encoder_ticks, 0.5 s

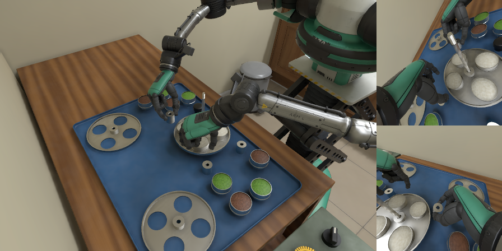R joints 79 48 -79 92 78 -41 42, 600 -97 887, -9 49 -87, 99 17 -1, 11, tips 15 28 124, 15 64 125, 7 44 67, -10 40 59, -21 40 54. L joints 80 38 -74 91 68 -58 16, 585 58 894, -3 -3 -100, -79 61 1, 41, tips 15 -8 124, 15 -85 126, 6 -43 74, -10 -40 64, -21 -39 59. Torso joints 228. Camera 814 461 1410, -32 -64 -69, -89 45 -1
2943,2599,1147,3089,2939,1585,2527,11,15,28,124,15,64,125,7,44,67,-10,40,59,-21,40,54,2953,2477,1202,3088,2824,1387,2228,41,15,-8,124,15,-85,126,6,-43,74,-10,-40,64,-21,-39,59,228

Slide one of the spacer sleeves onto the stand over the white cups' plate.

3055,2603,1176,3215,2922,1453,2678,0,16,43,119,17,50,120,7,44,63,-10,41,56,-22,42,51,2928,2496,1292,2877,2954,1424,2236,38,15,-13,124,16,-82,126,6,-43,74,-10,-40,66,-21,-39,59,228
